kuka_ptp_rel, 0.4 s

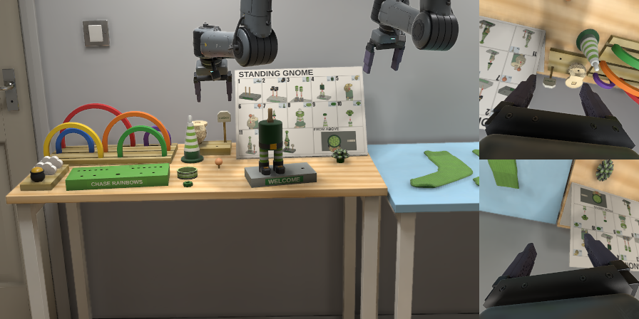R joints -21 -8 4 126 47 -85 -56, 335 -301 273, 31 0 -95, -1 100 0, 94. L joints 0 0 6 93 -32 -70 4, 499 207 205, 36 -16 -92, 39 92 0, 86. Torso joints 787. Base. Camera -1465 908 614, 89 -35 -29, -38 -93 -3

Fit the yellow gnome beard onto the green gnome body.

L: PTP_REL {A1 16.89, A2 3.88, A3 -4.61, A4 -28.00, A5 6.57, A6 9.13, A7 -4.19}
